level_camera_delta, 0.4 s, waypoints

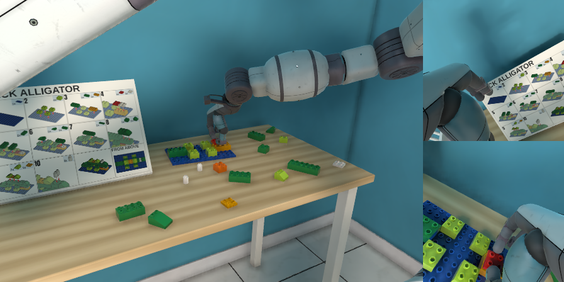R 25 420 1059, 0 100 0, -33 0 94, 13, tips 24 34 134, 27 79 136, 9 56 79. L -412 66 672, 0 100 0, 53 0 -85, 119, tips 21 14 152, 30 -130 154, 6 -130 154. Base. Camera 1199, 0 37 93, 100 -1 0

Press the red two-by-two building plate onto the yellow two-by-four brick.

R501503501500500501487t501509496i501492496m500500500 L501499500500500500500 B500500500
